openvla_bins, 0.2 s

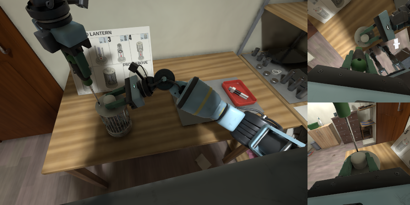R -158 -6 501, -94 33 14, -18 -77 61, 40. L -195 -89 377, 0 60 80, 82 45 -35, 32. Base. Head -12 52. Camera 1337, 0 -61 -79

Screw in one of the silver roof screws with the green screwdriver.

128 128 128 128 128 128 3 129 128 128 128 76 60 0 128 128 128 128 128
